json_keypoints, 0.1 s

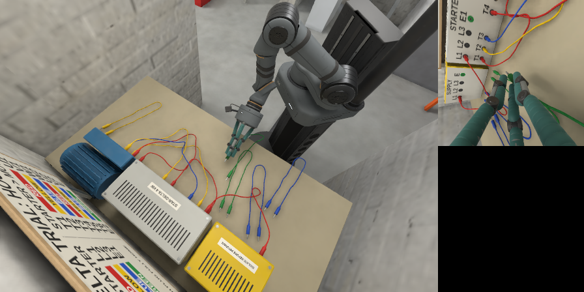R 436 204 83, 58 57 -57, 41 -82 -41, 16. Base. Camera 585 518 831, -13 -43 -90, -97 25 3
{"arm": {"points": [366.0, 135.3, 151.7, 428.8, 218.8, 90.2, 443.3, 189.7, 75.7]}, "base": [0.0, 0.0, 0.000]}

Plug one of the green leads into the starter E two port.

{"arm": {"points": [389.2, 132.4, 195.7, 455.2, 209.8, 131.2, 463.5, 193.0, 122.9]}}
